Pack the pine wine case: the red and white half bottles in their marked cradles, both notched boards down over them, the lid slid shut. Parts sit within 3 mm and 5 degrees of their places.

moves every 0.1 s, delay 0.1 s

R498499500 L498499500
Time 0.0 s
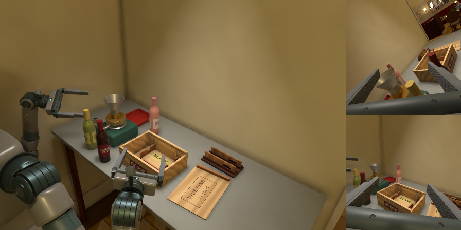C530 R479647436508507599599514491128e459724352 L395652539599507507503542410128e305729528

L500493498
L503483496
R499499499 L507468492
L511454489
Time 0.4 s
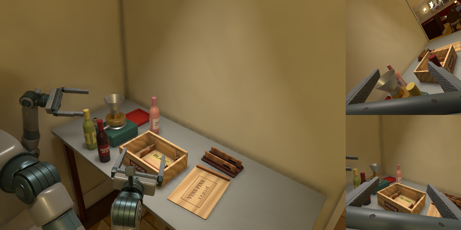C530 R479647436508507599599514491128e459724352 L397646537599507507503542410128e308725531

L513444486
L514438484e545440535
L515436484e545435531
L515435484e544433526
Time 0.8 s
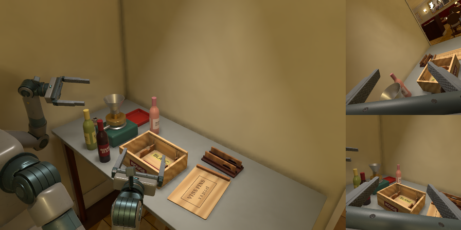C530 R479647436508507599599514491128e459724352 L402626532599507507503542409128e322706544

L515435484e540431522
L514436484e537431517
L514436484e534430513
L514436483e532431508
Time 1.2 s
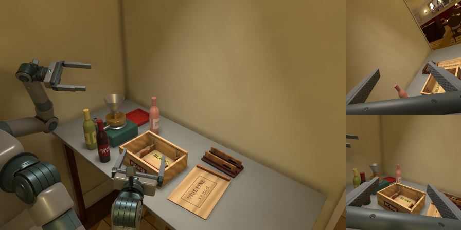C530 R479647436508507599599514491128e459724352 L408605528599508507503542409128e335682551

L514437484e528433504
L513441485e524437500
L511451488
L507464491
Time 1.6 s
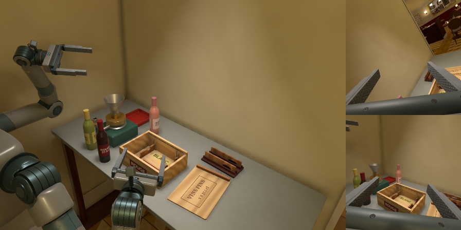C530 R479647436508507599599514491128e459724352 L413586523599508507503542410128e343660552

L503477494
L500488497
hold
hold
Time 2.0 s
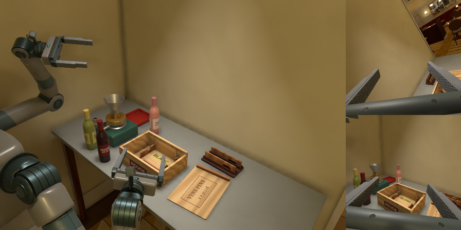C530 R479647436508507599599514491128e459724352 L414582522599507507503542410128e345654551

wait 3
L497499499
hold
hold
L497499499
hold
hold
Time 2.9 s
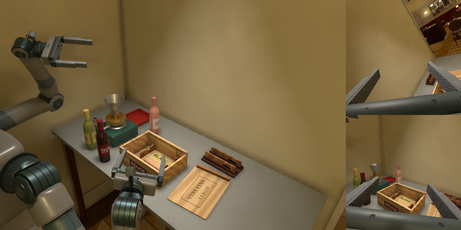C530 R479647436508507599599514491128e459724352 L414582522599507507503542410128e345654551

hold
R498498500 L498498500
R498494500e500495501 L498494500e501497499
R498486500e500488501 L498487500e501489499
R498477499e501478500 L498477499e501480499
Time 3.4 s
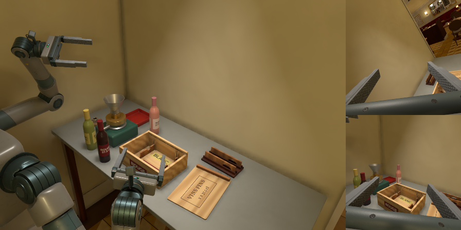C530 R479645436508507599599514491128e460722352 L414580522599507507503542410128e345653551

R498469499e504471499 L498470499e501472500
R498467499e504469499 L498467499e501470500
R499468500e503469499 L498468499e500470500
R499470500e501472500 L498471500e500473500
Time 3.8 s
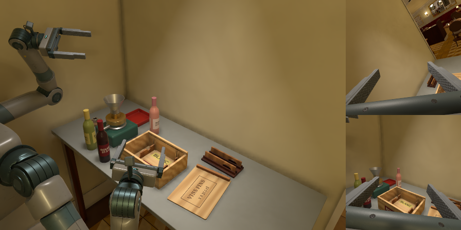C530 R479635436508507599599514491128e461712351 L414571522599507507503542410128e345643551

R499472500e500473500 L498472500e500475500
R498476499e496478502 L498477500e500479500
R498484499e494485502 L498484499e500487500
hold
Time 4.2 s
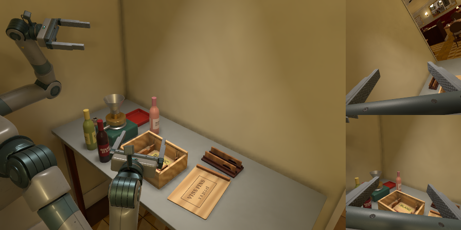C530 R479627436508507599599514491128e460704351 L414563522599507507503543410128e345635551

hold
hold
hold
B500497500
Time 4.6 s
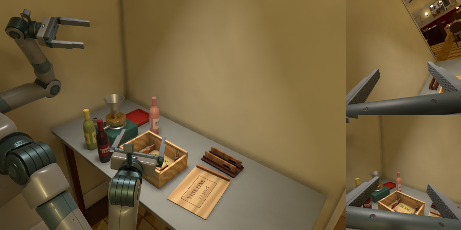C530 R479627436508507599599514491128e459704352 L414562522599507507503542410128e345634551

B501490500
B502481500
B503472500
B504464499
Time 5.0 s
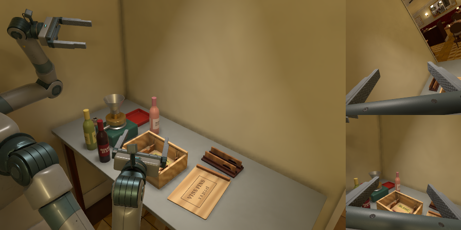C530 R485627433508507599599514491128e466704349 L419562519600507507503542409128e352634548

B504456499
B505450499
B505445500
B506440499
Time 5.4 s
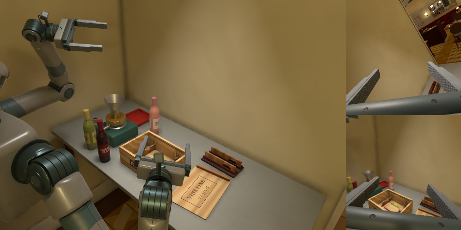C530 R508627423508507599599514491128e485704340 L443562509600507507503542410128e371634540

B506436499
B507434499
B507433499
B507433499
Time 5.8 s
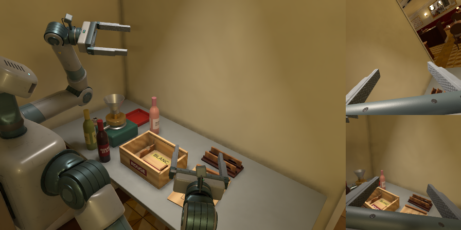C530 R532627412508507599599514491128e511704328 L467562499600507507503543410128e398634529

B506434499
B506437499
B506440499
B505445500
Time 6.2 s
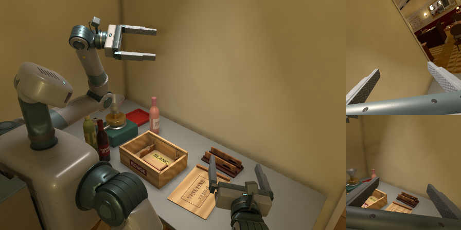C530 R560627399508507599599514491128e537704317 L495562486600507506503543410128e423634517

B505451500
B504459499
B504466499
B503474500
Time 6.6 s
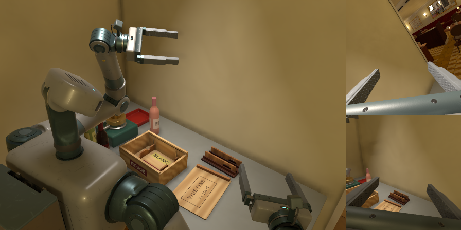C530 R574627393508507599599514491128e554703309 L510562480600507506502543410128e441634510

B502483500
B500492500
hold
hold
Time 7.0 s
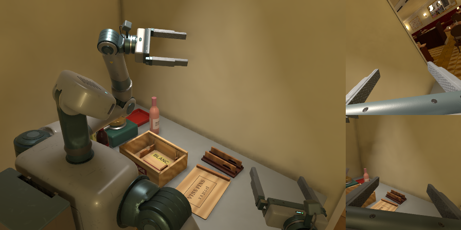C530 R578627391508507599599514491128e558703307 L514562478600507506503542410128e445634508

hold
hold
hold
hold
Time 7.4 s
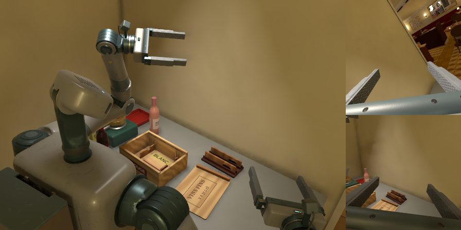C530 R578627391509507599599514491128e558704307 L514562478600507506502542410128e445634508

hold
hold
hold
hold
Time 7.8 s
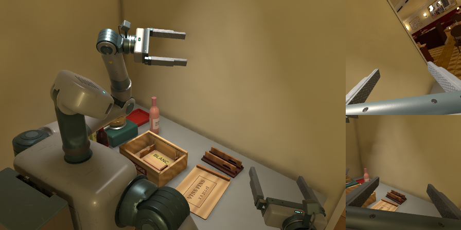C530 R578627391509507599599514491128e558704307 L514562478600507506503542410128e445634508

hold
R500498517501497504466 L491495497
R501497536502495509500 L482489495e485485509
R501496555503492513500 L470481491
R499496565503491514500 L461476489e460461519
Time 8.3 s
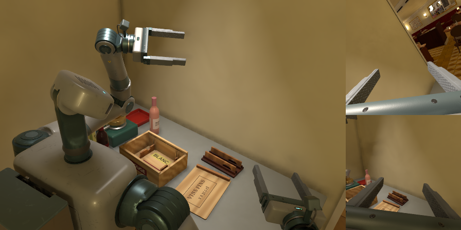C530 R579627398504506600598520494094e561702310 L511560477600507506503543410128e442630510

R496496570503490514500 L453472486e456456518
R492496571503490513500 L450470485e449454518
R486495571502490512500 L453471485e453458513
R481496570501489511500 L458474487e460463508
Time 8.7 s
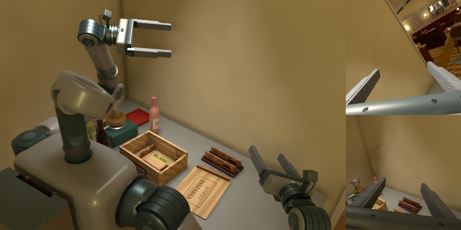C530 R577626421492503600593535507094e571697318 L496551473600507507503543410128e426614515

R475497569500489509500 L468480490
R470497567499490507500 L477486493
R465497565499490506500 L487492496
R461497563499490505500
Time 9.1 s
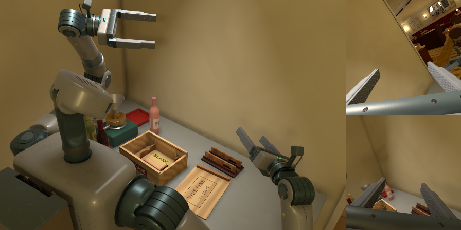C530 R568625447478502597587546519094e582690329 L486545469600507506503542410128e419607516

R457497561498489503500
R454498558498489502500
R450499555498489501500e510497572
R446499553498490500500
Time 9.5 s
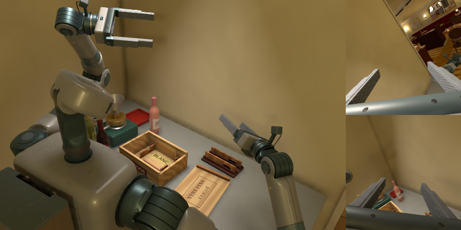C530 R555624465467503594583549527094e588686349 L486545469600507506503542409128e418606516

R443500550498490499500
R440501548498490498500 L498499499
R438504544497490497500
R436505541497490496500
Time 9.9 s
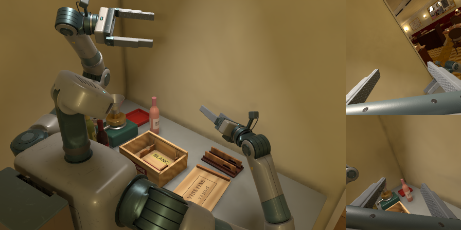C530 R537625481456505590580549536094e586686374 L486545469600507506503542409128e419606516

R434508538497490495500
R432510535498489495500
R432512531498490494500
R431515527498490493500
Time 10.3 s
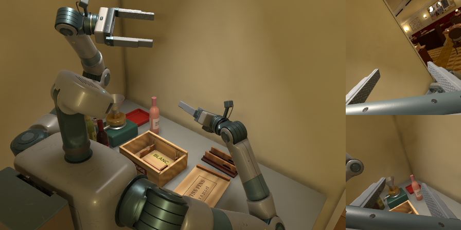C530 R513629495445511583577546544094e579686395 L486545469600507506503542409128e419606516

R431518523498490492500
R431521520498490491500
R432524517499491490500
R432527514499491490500
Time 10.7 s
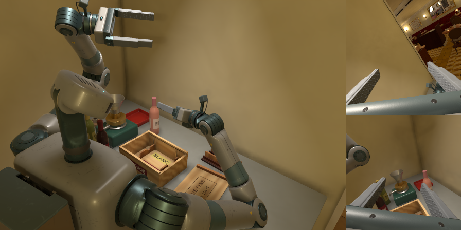C530 R490636503438519576576539552094e569686410 L486545469600507506503542409128e419606516

R433530511499491489500
R435534508499491488500
R437538504500491487500
R439541501500491487500
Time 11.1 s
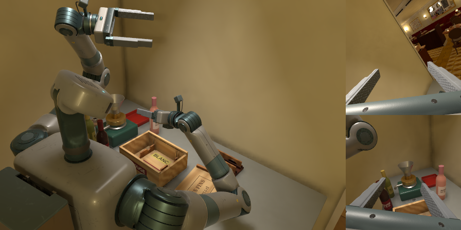C530 R467647506434528569575529560094e558688421 L485545469600507506503542409128e419606516

R442545498501491486500
R445549496501491486500
R448553494501491485500
R452555492501492485500e478508509
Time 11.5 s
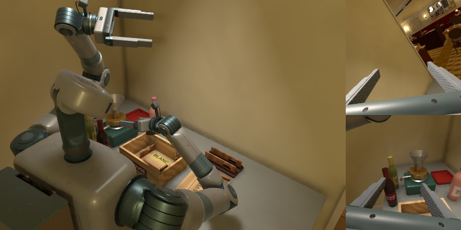C530 R451661506432537564572518567094e549691426 L485545469600507506503542409128e419606516

R456555491502492485500
R461551491502493485500
R470541492502494488500
R480528494501496492500
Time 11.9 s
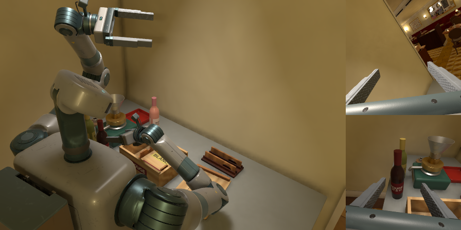C530 R435681503434548558567503574094e541694428 L485545469600507506503542409128e419606516

R489515496
R496506498500499498500
hold
hold
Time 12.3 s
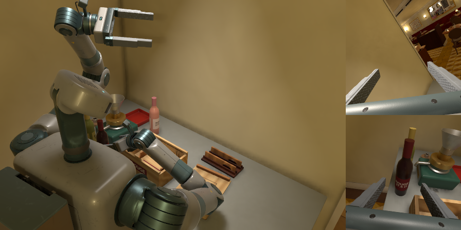C530 R432685502435550557566500575094e540694429 L485545469600507506503542409128e419606516

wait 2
R500499498
R500498497 L502499497
hold
L502499496
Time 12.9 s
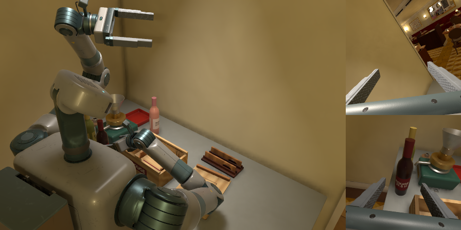C530 R432685502435550557566500575094e540694429 L486545469600507506503542409128e419606516

hold
hold
hold
R498501503500496500500
R496504507500491500500
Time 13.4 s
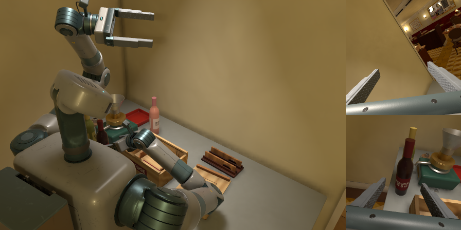C530 R432685502434550557565500576094e540694429 L486545469600507506503542409128e419606516

R493508514500486500500
R491510518500482500500 L501499499
R489511520500483501500
R485512519500486501500
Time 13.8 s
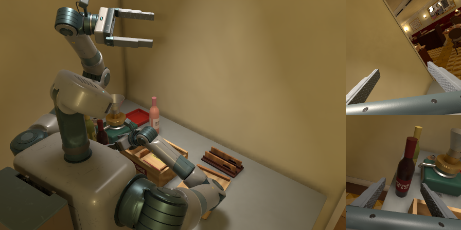C530 R429688508425550544550500586094e542688433 L486545469600507506503542409128e419606516

R478516517
R471518516500496500500
R469519515
R471517513
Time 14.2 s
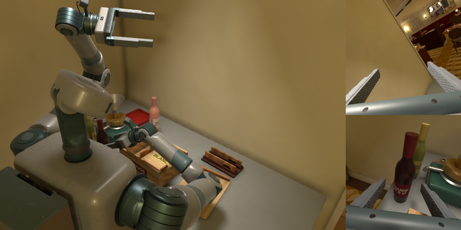C530 R421693513422550538544501590094e534688437 L486545469600507506503542409128e419606516

R477514510
R484509507
R491505503
hold
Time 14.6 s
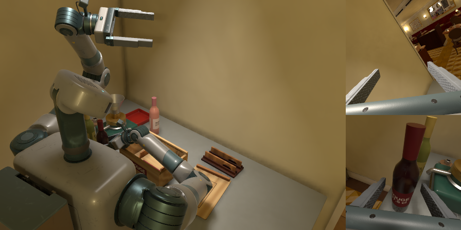C530 R414699517422550538544500590094e528689439 L486545469600507506503542409128e419606516

hold
hold
R500499499501500500460
R500499499501500500460
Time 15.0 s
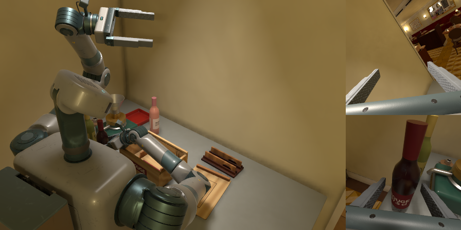C530 R413699517422550538544500590077e528689439 L486545469600507506503542409128e419606516

R500499499500500500460
R501498498500500500490
R500498498500500500490
R501498498500500500490
hold
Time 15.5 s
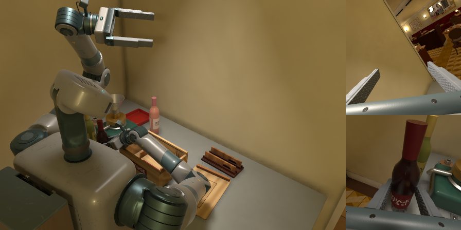C530 R413699517422550538544500590057e528689439 L486545469600507506503542409128e419606516

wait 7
R501487498 L494508502499499501466
R501476498 L486518506e476517509
R501466498502498500500 L474532513497498502500e456529515
R502464497504496499500 L466542518496497503500
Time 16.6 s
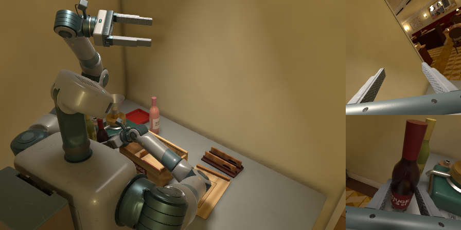C530 R414694517422551537543500590057e528686440 L482550471599508507503541409094e413610518

R505469496508492497500 L460549522495496504500
R508475495511488494500 L460552522495496505500
R511479494513485492500 L460553522494496505500
R512480493514484492500 L460553522494496505500
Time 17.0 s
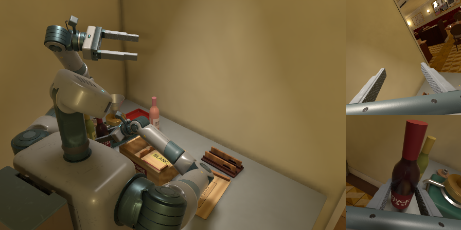C530 R416685516421551534532488594057e532679444 L468567479599513511506535407094e395625521

R512481493515483491500 L459553523495496505500e452558497
R512481493515483491500 L458552523495496505500e454560493
R512481494516482491500 L459552523495496505500e442560486
R513481494515483491500 L459553523495495505500e433562479
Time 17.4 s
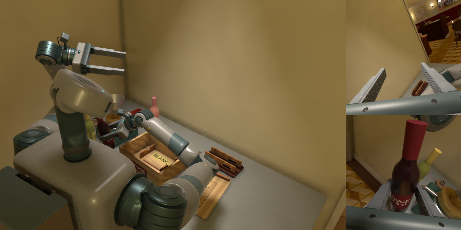C530 R420679514420555526508467594057e536671446 L452587489597519515510529405094e379644519

R513481494515483491500 L458553523495495505500e436562473
R513481493515483491500 L458552523495496505500e450563470
R513483493515482491500 L458551523495496505500e463562468
R515485493515482491500 L458550524494496505500e472560467
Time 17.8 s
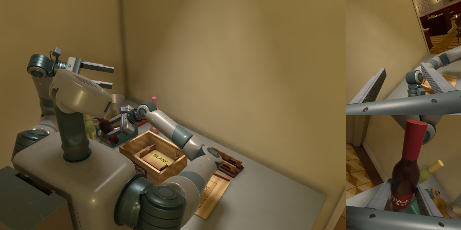C530 R423675513422559521488453587057e539664448 L439603496596523518512524404094e360665510

R516487493515482491500 L456550525494495505500
R516489493516483491500 L455549526494495505500
R517491493516483491500 L453547527495495505500e464546456
R518492493515483491500 L452546527495496505500e449538447
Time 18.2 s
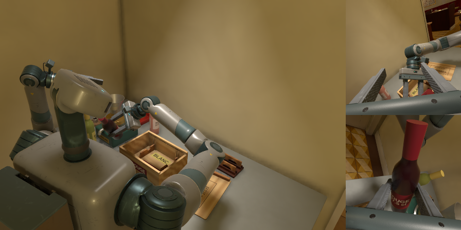C530 R430671511425564515463440571057e541658449 L422621506593530522517518403094e352683497

R519495492515483491500 L452545527494496505500e442530442
R519496492515482491500 L452545527494495505500e447524442
R520497492515482491500 L454547526494495505500e460522447
R521498493515483491500 L456550525495495505500e467520450
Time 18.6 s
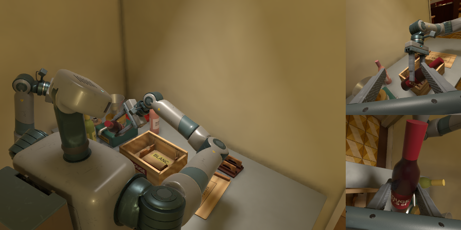C530 R435671509428569512446434552057e544654448 L408635514591535523520513403094e334692478

R522499493515483491500 L458553524495495505500e474519453
R521499492515483491500 L459554523495495505500e481518457
R520498492515482491500 L461556521495495505500e480513457
R521498493515483491500 L462557520495495505500e484512461
